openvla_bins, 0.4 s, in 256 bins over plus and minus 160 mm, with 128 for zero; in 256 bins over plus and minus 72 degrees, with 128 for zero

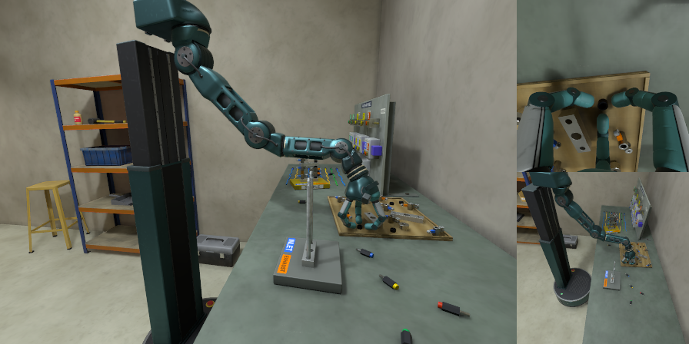R 311 169 749, 3 98 20, -70 -12 71, 29, tips 0 -23 137, 20 11 137, -20 12 137. Base. Camera 342, -3 -98 -20

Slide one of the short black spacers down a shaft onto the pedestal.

128 130 129 128 128 128 16 128 133 124 119 123 122 137 123 122 128 128 128
